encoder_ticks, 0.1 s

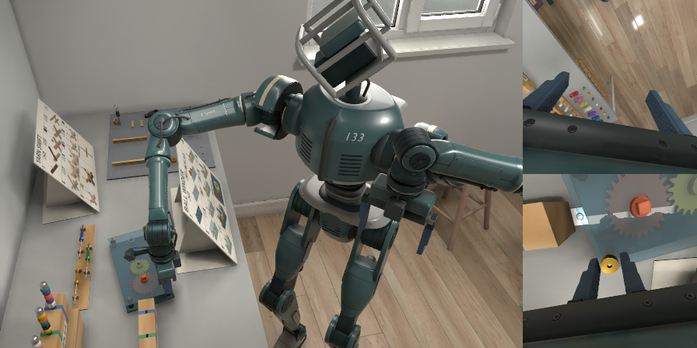R joints 82 45 -112 84 -94 62 77, 492 -277 834, 0 0 -100, -59 -80 0, 29. L joints 139 57 -105 109 -56 107 -124, 358 260 1249, 0 0 -100, -4 100 0, 110. Torso joints 448. Base. Camera 1054 414 1932, -65 -43 -63, -57 82 2
2980,2561,776,3005,984,2753,2929,29,3628,2695,857,3286,1407,3263,635,110,448,0,0,2048

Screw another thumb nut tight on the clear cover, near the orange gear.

2979,2562,776,3006,980,2751,2601,29,3628,2694,857,3285,1408,3264,635,110,448,0,0,2048
